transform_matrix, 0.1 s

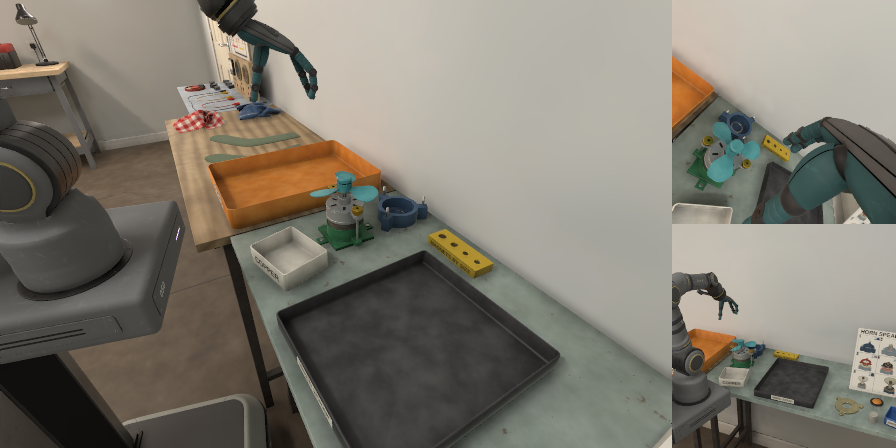R 409 132 338, 0 0 -100, 100 -1 0, 81, tips 13 -9 104, 18 88 105, 3 89 105. Camera 361 -480 467, 18 82 -55, 97 -23 -3
matrix: 0.012 1.000 0.002 0.409 1.000 -0.012 -0.002 0.132 -0.002 0.002 -1.000 0.338; gripper: 0.081; thumb: 0.013 -0.009 0.104; index: 0.018 0.088 0.105; middle: 0.003 0.089 0.105

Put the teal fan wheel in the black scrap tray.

matrix: 0.070 0.998 0.002 0.435 0.998 -0.070 -0.003 0.143 -0.003 0.003 -1.000 0.296; gripper: 0.064; thumb: 0.013 0.002 0.104; index: 0.018 0.076 0.105; middle: 0.003 0.076 0.105
